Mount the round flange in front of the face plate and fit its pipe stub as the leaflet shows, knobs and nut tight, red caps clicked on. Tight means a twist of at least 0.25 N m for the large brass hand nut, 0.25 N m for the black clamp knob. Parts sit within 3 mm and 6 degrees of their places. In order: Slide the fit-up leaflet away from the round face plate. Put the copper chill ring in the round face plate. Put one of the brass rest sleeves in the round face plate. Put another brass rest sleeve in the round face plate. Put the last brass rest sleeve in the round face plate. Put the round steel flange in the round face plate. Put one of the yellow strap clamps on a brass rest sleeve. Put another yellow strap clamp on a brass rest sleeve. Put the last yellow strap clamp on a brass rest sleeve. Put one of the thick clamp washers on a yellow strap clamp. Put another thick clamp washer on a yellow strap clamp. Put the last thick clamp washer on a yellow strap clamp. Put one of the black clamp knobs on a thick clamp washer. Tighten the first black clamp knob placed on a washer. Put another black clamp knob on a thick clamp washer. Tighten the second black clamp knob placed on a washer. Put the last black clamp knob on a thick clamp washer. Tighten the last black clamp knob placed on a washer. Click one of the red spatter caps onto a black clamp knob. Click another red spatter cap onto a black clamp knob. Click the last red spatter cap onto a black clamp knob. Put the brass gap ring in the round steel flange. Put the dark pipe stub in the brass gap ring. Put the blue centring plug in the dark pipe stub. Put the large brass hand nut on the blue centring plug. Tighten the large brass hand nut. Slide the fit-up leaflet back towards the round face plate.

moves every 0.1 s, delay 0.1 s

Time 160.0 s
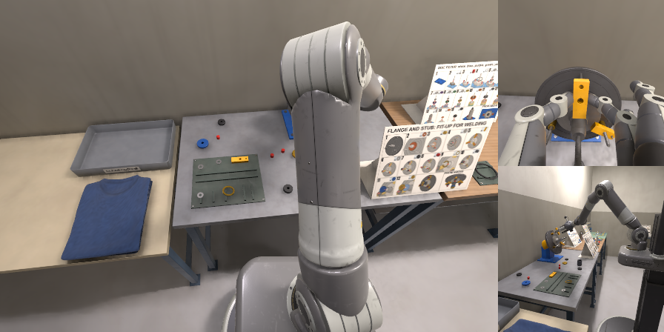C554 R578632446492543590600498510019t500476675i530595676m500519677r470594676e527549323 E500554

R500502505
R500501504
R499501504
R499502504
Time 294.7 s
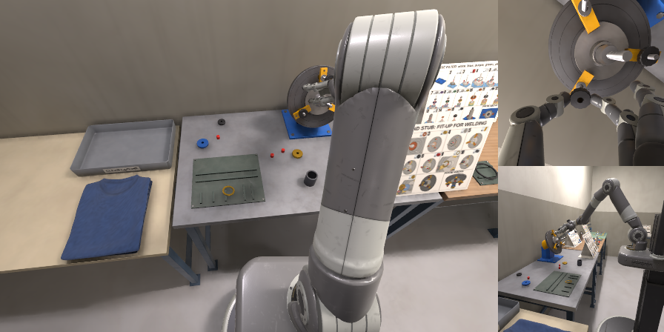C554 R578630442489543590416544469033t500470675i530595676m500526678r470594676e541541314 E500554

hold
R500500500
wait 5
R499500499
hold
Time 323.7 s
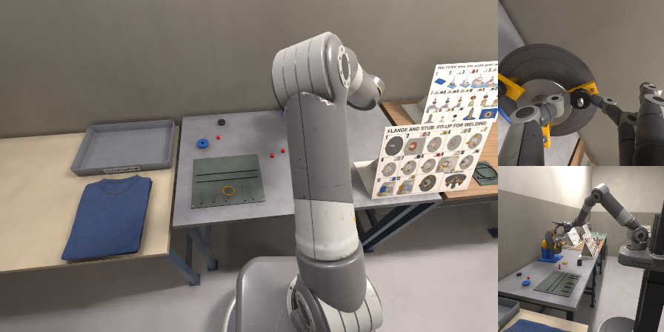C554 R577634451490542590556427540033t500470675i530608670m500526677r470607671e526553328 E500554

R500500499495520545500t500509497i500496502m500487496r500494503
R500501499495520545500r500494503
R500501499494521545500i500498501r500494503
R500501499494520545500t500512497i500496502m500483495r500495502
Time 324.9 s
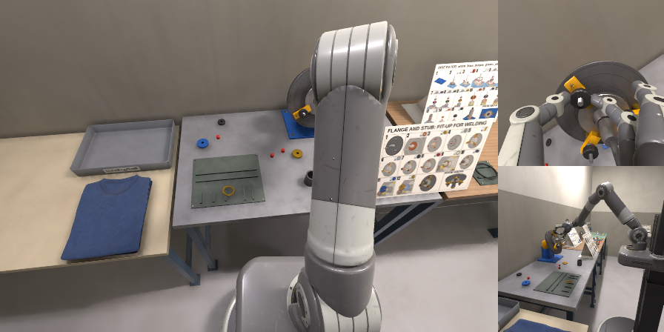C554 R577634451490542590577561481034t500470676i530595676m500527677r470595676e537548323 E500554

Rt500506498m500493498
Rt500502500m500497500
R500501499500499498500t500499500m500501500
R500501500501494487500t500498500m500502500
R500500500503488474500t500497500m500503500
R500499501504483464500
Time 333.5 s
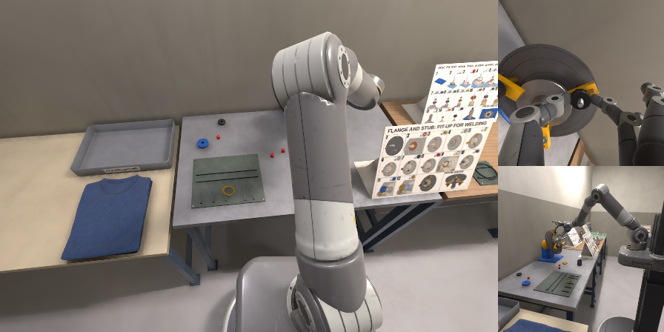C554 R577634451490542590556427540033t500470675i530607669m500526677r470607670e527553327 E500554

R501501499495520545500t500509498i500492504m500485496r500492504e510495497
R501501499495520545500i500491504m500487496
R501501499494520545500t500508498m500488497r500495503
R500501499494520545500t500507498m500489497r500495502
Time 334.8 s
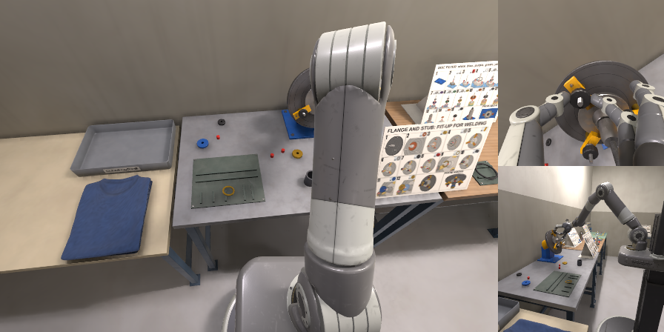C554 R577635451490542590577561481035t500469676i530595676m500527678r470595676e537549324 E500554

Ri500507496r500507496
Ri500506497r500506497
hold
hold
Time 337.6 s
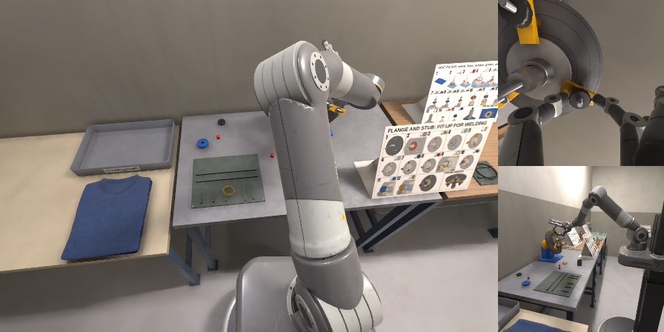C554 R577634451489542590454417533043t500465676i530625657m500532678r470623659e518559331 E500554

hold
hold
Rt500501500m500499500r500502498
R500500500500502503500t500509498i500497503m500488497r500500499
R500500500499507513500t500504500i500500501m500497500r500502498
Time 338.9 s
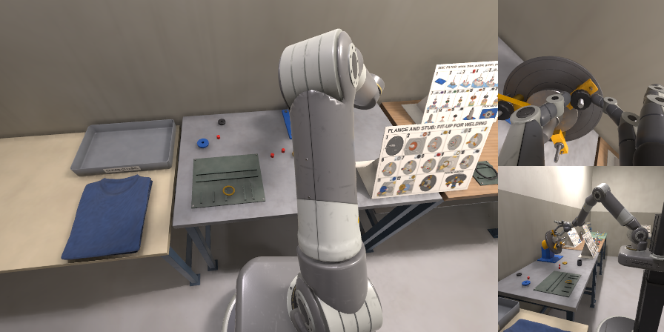C554 R576634451489542590554426540037t500468676i530622660m500529679r470623658e526553328 E500554

Ri500503497m500499500r500502499
R498499501m500498499
Ri500502498
R503501499t500504499i500502498m500494498
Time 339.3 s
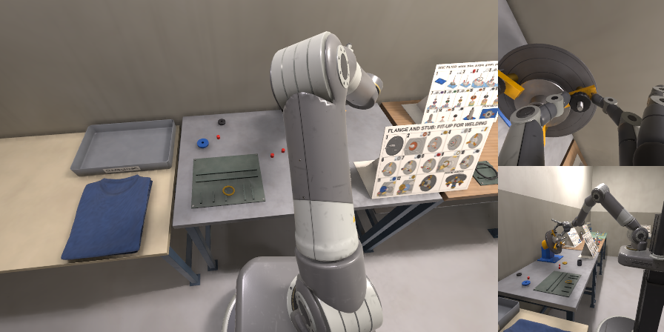C554 R575634452489541590531415543037t500468676i530622659m500529678r470625657e524554328 E500554

R506502498t500507498i500499500m500490497r500497503
R508502498499503505500t500511497i500496504m500484496r500493506
R507502498497508516500t500513496i500493505m500481494r500491508
R505501499496513527500i500493505m500481494r500492506
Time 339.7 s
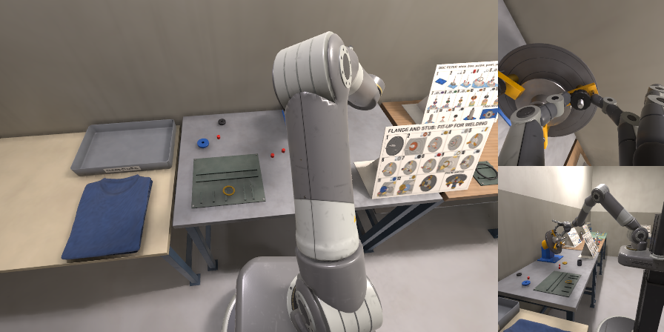C554 R577634451489542590543420542033t500470676i530616664m500527678r470619662e526554328 E500554

R504501499495517536500t500511497i500492506m500484495r500492506
R504502498495519541500t500509497i500492505m500486496r500492506
R504502498495519542500i500493505m500488496r500492505
R504503498494520542500t500508498i500496502m500489497r500494504
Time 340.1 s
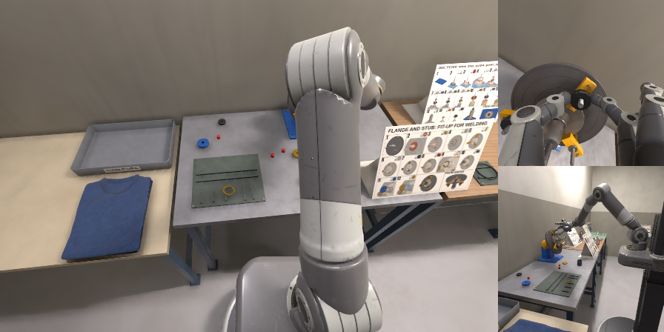C554 R577634452489541590589463528034t500470676i530607671m500527678r470609669e531551326 E500554

R503503498494520542500i500497502
R502503497494520542500i500499500m500489497r500495503
R502504497494519542500i500497501r500497502
R502504497495518541500
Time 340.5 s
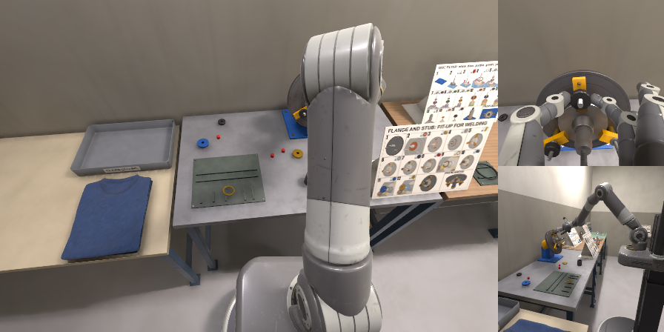C554 R578634452490542590598519503034t500469676i530604672m500526678r470604672e534550325 E500554

R501503497495517537500i500495502r500499500
R500503498496513527500i500494503m500491497r500500499
R500503498498506512500t500508498i500494503m500492498r500499500
Ri500495502r500496502
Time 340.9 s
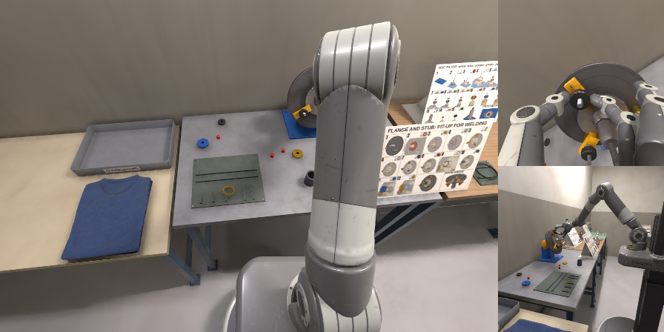C554 R578634452490542590577561481034t500469676i530597675m500526678r470603673e538548323 E500554

Rt500507498m500493498r500494503
Ri500499500
R500500500500500500500i500501499
Ri500502499
hold
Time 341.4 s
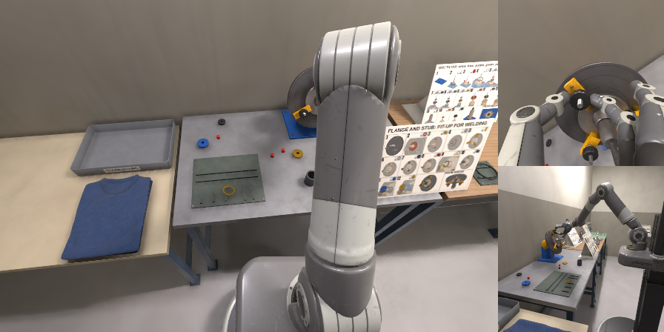C554 R578634452490542590577561481034t500469676i530596675m500526678r470597675e538548323 E500554

hold
R500500500
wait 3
R500501498t500505499m500495499
R499503497500499499500t500501500m500499500
R499503498501494488500t500499500m500501500
R499502499502488474500t500498500m500502500
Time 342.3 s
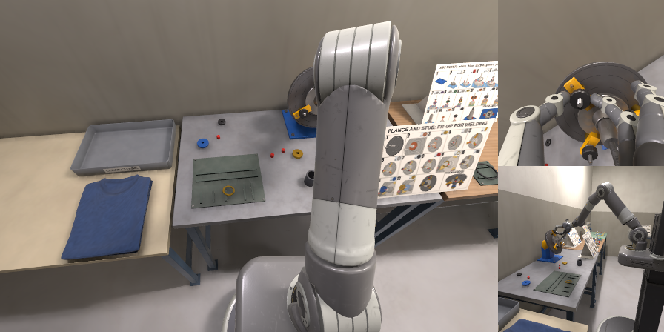C554 R578634451489542590582555484036t500467677i530596675m500527678r470597675e538548324 E500554

R500500500504483464500t500497500m500504500
R501500500505480458500t500497500m500504500
R501500500505479455500
R499499501505479455500t500499500i500505498m500502500r500505497
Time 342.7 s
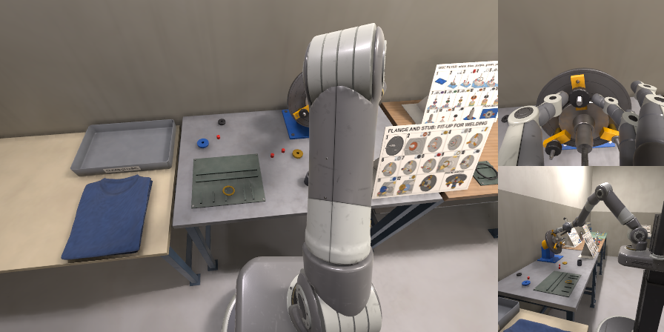C554 R578635451489542590599497513043t500464677i530596675m500531678r470597675e534550325 E500554

R499499501505479455500t500501499i500515492r500516491
R500500500505479455500i500517490m500501500r500519489
R500500500505479456500i500516490r500517488
R500499500506479456500i500514490r500511491
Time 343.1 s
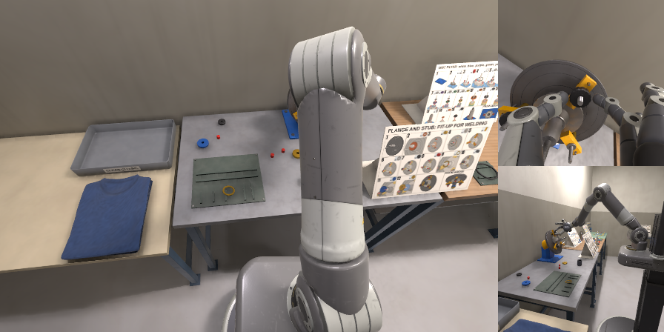C554 R578634451489542590565434539044t500465676i530613666m500532678r470617664e529552327 E500554

R499499500506479455500i500510492r500505496
R499500499505480455500i500507494e485509505
R500500499505480456500r500505496
R499500500505480458500r500505496
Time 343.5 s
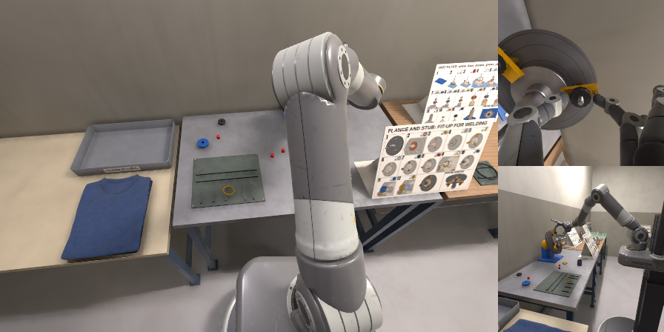C554 R578634451489542590494409542044t500465676i530624658m500532678r470621661e524556329 E500554

R500500500504483463500r500504496
R500500500503490477500
Rr500503497
R501500500r500503497
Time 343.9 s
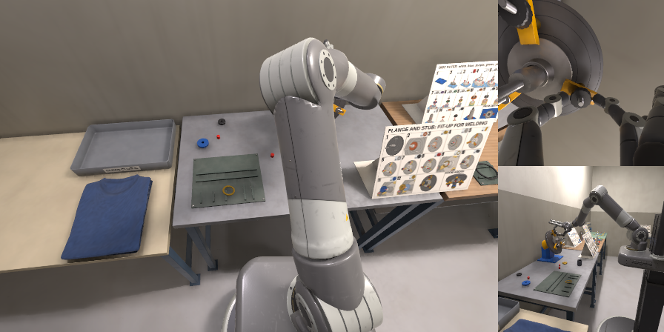C554 R577634451489542590455417533044t500465676i530624657m500532678r470621660e521558330 E500554

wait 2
Rr500503497
Rt500505500m500495500r500504496
hold
R500500500499503507500t500505500m500495500
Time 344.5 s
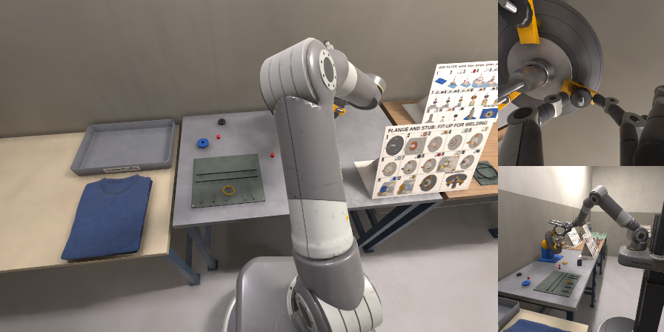C554 R578634451489542590456417533039t500467676i530624657m500530678r470620661e521558330 E500554

R500500500498509519500t500503499i500499500m500495498r500504496
R501500500496514531500t500509497i500495504m500484495r500502499
R500500500495518539500t500516495i500493506m500474491r500498502
R501501500495520543500t500518494i500492506m500471489r500494505
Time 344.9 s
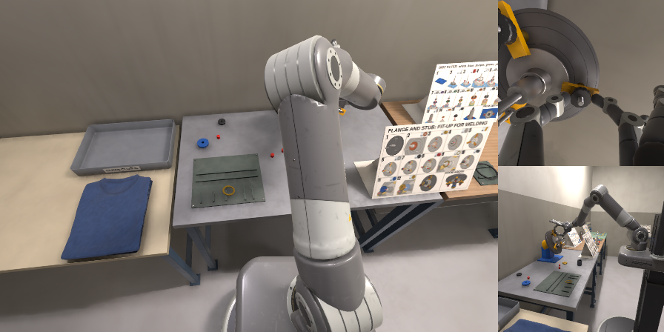C554 R578634451489542590493409541034t500470676i530621659m500527678r470620661e524555329 E500554

R500501499495521545500t500517494i500492506m500476491r500492506
R501500499494521545500t500515495i500492506m500478492r500492506
R501500499494521545500t500513496i500492505m500479493r500494504
R501500499495521545500i500492505m500480493r500494504
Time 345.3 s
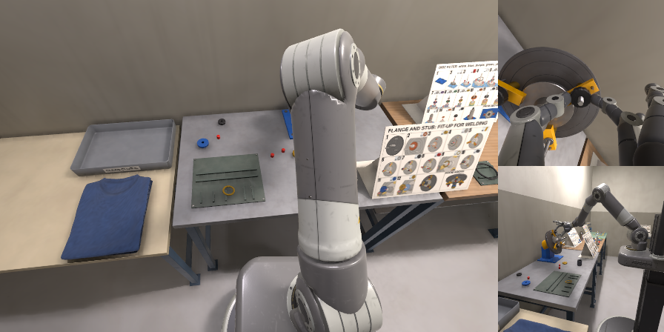C554 R578634451490542590564434539033t500470675i530612667m500526677r470612668e530552326 E500554

R501500499495521545500i500492505
R501500500495520545500i500492505m500481494r500495503
R501500500495520545500i500492504
R501500499495521545500t500513496i500493503
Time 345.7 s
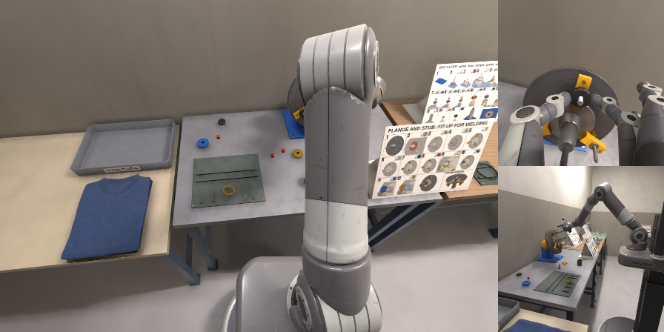C554 R578634451489542590599496514033t500470675i530602673m500526677r470605672e535549325 E500554

R501500499495520544500i500494502r500497501
R501500500495519541500e507497498
R501500500496514531500i500498501m500482494r500497502
R501500500498507514500t500513496r500495502
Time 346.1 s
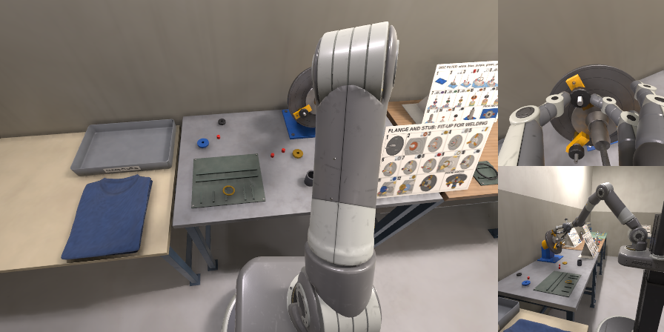C554 R578635451489542590581556483033t500469675i530595676m500526677r470602673e538548323 E500554

hold
Rr500498501
Rt500514496r500497501
Rt500507498m500491497r500498501
Rt500499500m500499500r500500499
R502500500501496493500t500498500m500501500r500502499
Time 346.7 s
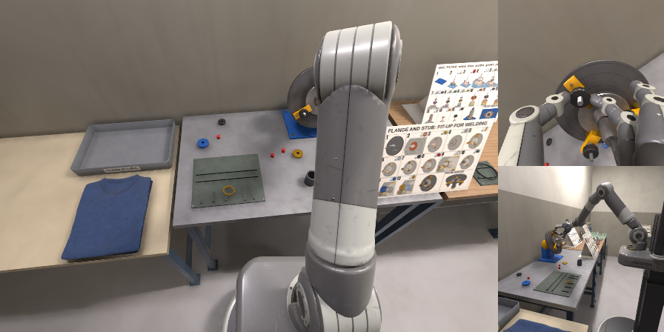C554 R578635451490542590577561480034t500469676i530594676m500526677r470595676e538548323 E500554

R501500500503491481500t500498500m500503500
R500500500504485469500t500498500m500503500
R500500500504481460500m500503500
R500500501505480456500
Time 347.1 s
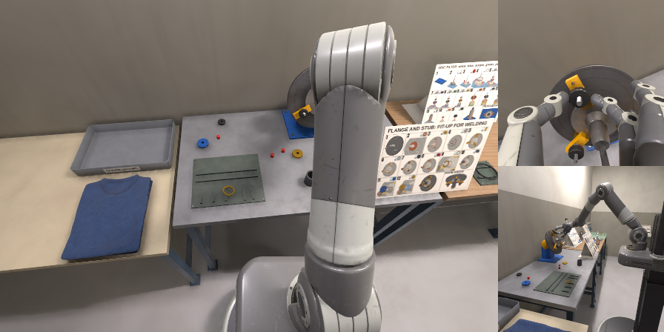C554 R578635451489542590592539493040t500466676i530594676m500529678r470598675e537549324 E500554

R500500501505479455500
R500500500505479455500i500502499m500501500r500501499
R500499500506479456500
R499499500505479456500t500501500i500513493m500502500r500512494
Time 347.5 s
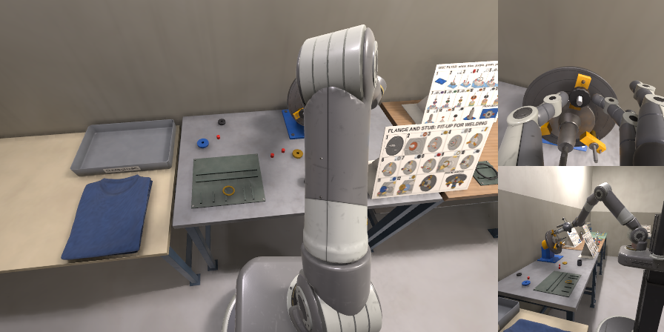C554 R578634451489542590588463528042t500465676i530595676m500530678r470598675e531551326 E500554

R499500500505479455500i500520489r500515491
R499499500506479455500t500501500i500518490r500516490e485508506
R500500500506480455500t500499500i500514491r500515489
R499500500505480455500i500510492r500511492
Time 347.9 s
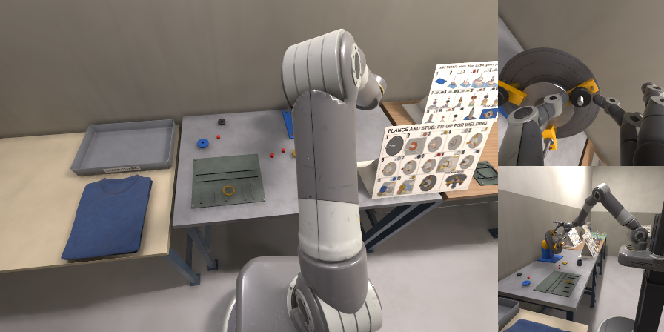C554 R578634451489542590531415543043t500466676i530615665m500532678r470614665e525555329 E500554

R499500500505480457500i500507494r500507494
R500500499505481459500i500504496
R500500500503486469500i500505496r500502498
R500501500501494486500
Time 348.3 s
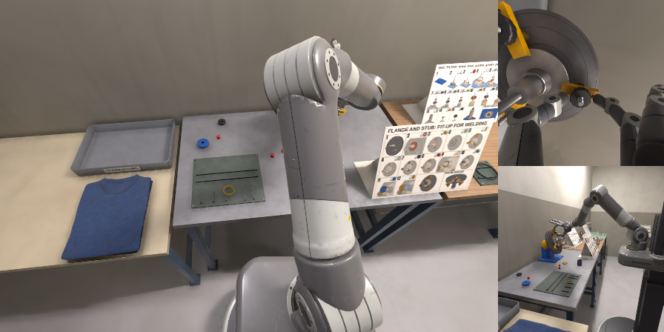C554 R578634451489542590462414535044t500465676i530621660m500532678r470623658e520558330 E500554

R500500500
Ri500501499
hold
Rt500505500m500496500
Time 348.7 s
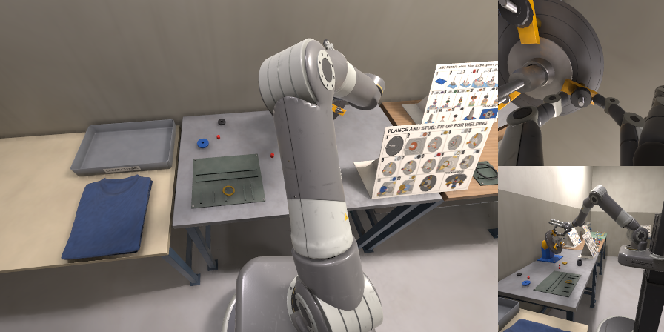C554 R577634451490542590456417534044t500465676i530625657m500532678r470624657e520558331 E500554

hold
R501500500499503507500t500505500m500496500
R501500500498508519500t500503499m500496499
R501499500497514531500t500511497i500496503m500483495r500495504
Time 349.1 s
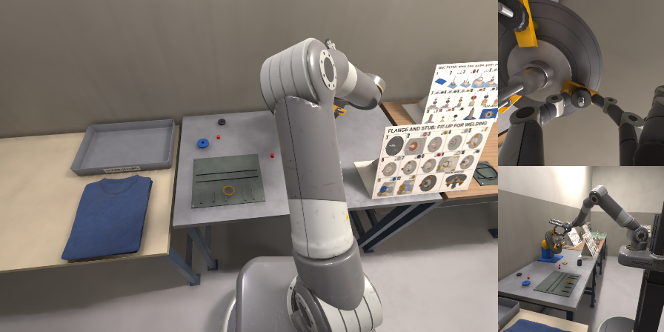C554 R578634451489542590470412537037t500469676i530625657m500529678r470624657e522557330 E500554

R500500500495518539500t500520493i500493506m500469488r500493506
R500501500495520543500t500524491i500493506m500463484r500492506
R500500500495521545500t500521492i500492506m500468487r500492506
R500500499494521546500t500521493i500492506m500469488r500492506
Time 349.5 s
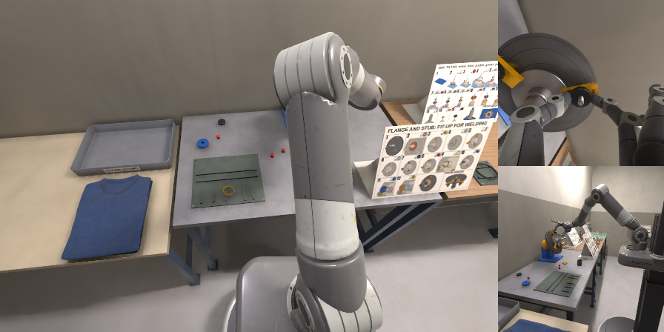C554 R578635451489542590539418542033t500471675i530617664m500527677r470616664e527554328 E500554

R500499499494521545500t500520493i500492506m500471489r500492505
R500499500495521545500t500519494i500492505m500472490r500492505
R500499500495521545500t500518494i500492505m500473490r500492505
R501499500495521545500i500493504m500474491r500492505
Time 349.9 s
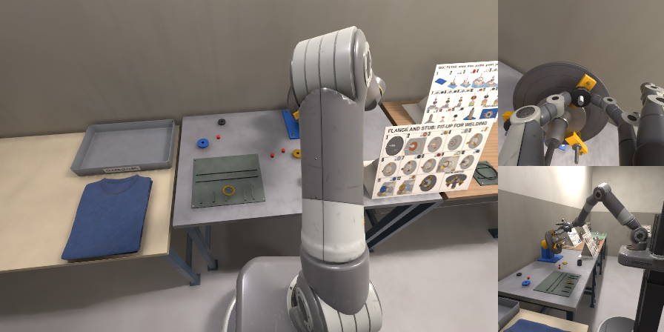C554 R578635451490542590592470525033t500470675i530606671m500527677r470606670e532551326 E500554

R501499500495521545500t500517494i500493504m500475491r500492504
R501498500495521545500t500517495i500494503m500476492r500492504
R501497501496520544500m500477492r500494503
R501500500495519542500t500516495i500496501m500478492r500496502
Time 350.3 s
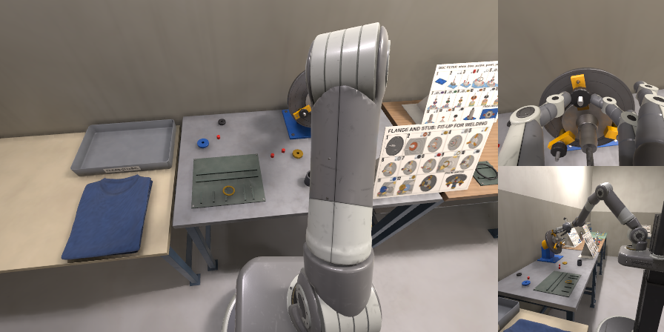C554 R578635451489542590593536494033t500470675i530599674m500526677r470597675e537549324 E500554

R501501499496515533500i500496501
R502500500498508516500t500515495i500496501m500479493
Ri500498501
Rm500480494
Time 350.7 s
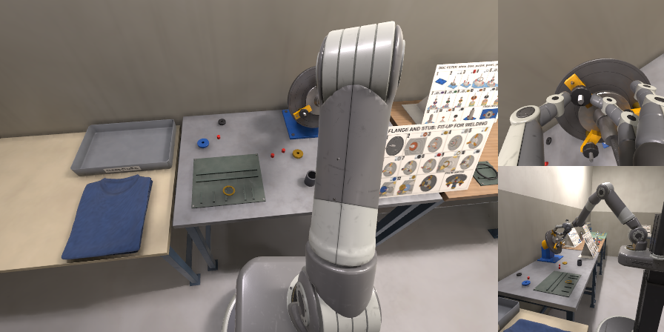C554 R577635451489542590577561481033t500470675i530595676m500526677r470595676e539548323 E500554

hold
R501500500500500500500
hold
hold
hold
R500500500
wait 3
R503499500t500510497m500485495
R504499501501500499500t500503499m500496499
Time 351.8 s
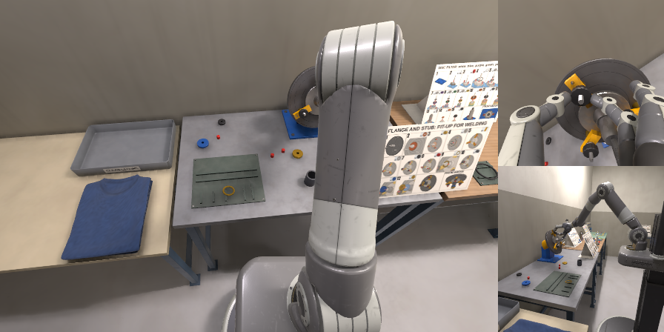C554 R577635451489542590577560481033t500470675i530594676m500527677r470595676e539548323 E500554

R504499501502495490500t500499500m500501500
R504499501503490478500t500498500m500502500
R503499501504485466500t500497500m500503500
R501500501504481459500
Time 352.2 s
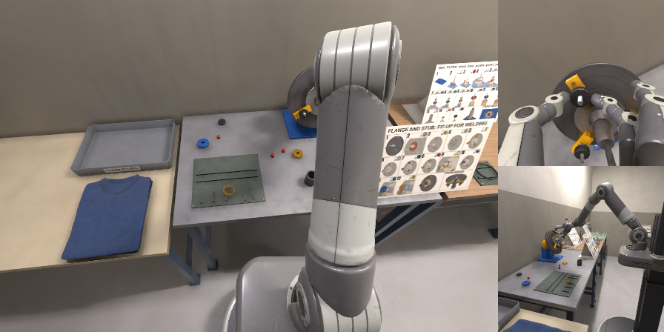C554 R578635451489542590591541492038t500467676i530594676m500528678r470595676e537549324 E500554

R500501501505479456500m500502500
R500500500505479456500
R500500500505482460500
R499499500504484466500
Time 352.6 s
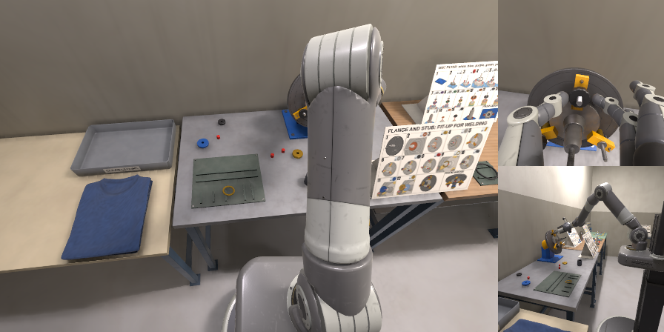C554 R578635451489542590594475523042t500466676i530594676m500531678r470595676e533551326 E500554

R499501501502491480500
R500501502501497494500i500510495m500501500r500510495
R500501502i500514493r500513493
Ri500517490m500501500r500519489
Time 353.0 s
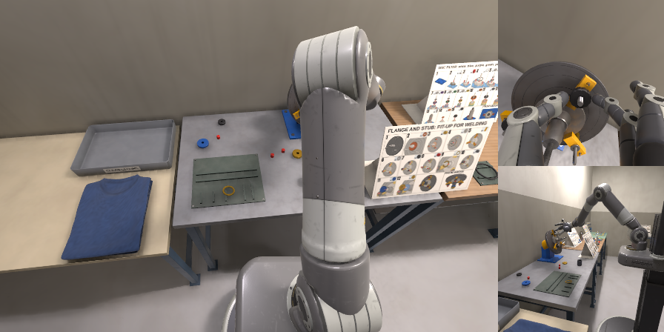C554 R578635452489542590582452532042t500466676i530600674m500531678r470600674e532552327 E500554

Ri500516490m500501500r500518488
Ri500514490r500514490
Rt500504500i500512491m500496500r500510492
Rr500506495
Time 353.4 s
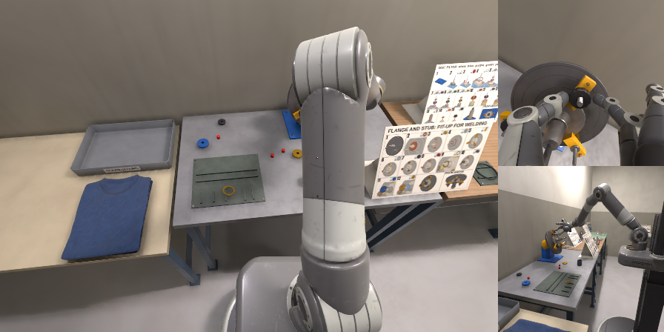C554 R578635452489542590582452532043t500466676i530619662m500532678r470620661e532552327 E500554

Rt500504500m500496500
Rt500499500m500496500
Rt500504499m500495499
R500500500499502504500t500513496i500497503m500481494r500496503
